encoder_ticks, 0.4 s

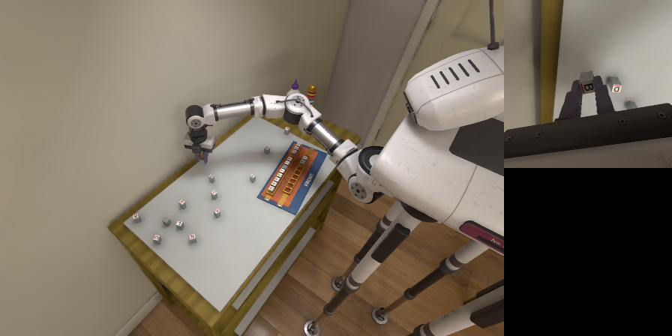R joints 17 105 -98 69 106 -87 114, 840 191 95, 1 0 -100, -89 -45 -1, 20. Torso joints 687. Base. Camera 191 680 967, 40 -51 -76, -78 -63 1
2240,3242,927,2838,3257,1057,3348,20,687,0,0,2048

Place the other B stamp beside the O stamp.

2439,3255,997,3091,3253,1056,2997,0,687,0,0,2048
